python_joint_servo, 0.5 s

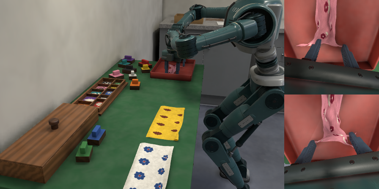R joints 88 29 -102 106 -96 78 -23, 412 -79 19, 0 0 -100, 98 18 0, 86. L joints 74 31 -86 107 75 -90 -30, 409 87 19, 0 0 -100, -96 27 0, 53. Torso joints 313. Base. Camera 217 1477 490, 23 -89 -40, -97 -25 0
right.servo_j([1.531, 0.501, -1.785, 1.842, -1.667, 1.354, -0.401])
right.gripper.move(0.086)
left.servo_j([1.289, 0.546, -1.501, 1.868, 1.317, -1.563, -0.526])
left.gripper.move(0.053)
torso.move(0.313)
base.move(0.000, 0.000, 0.000)

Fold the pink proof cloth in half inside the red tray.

right.servo_j([1.499, 0.494, -1.802, 1.819, -1.685, 1.327, -0.412])
left.servo_j([1.265, 0.543, -1.518, 1.848, 1.303, -1.545, -0.538])
torso.move(0.310)
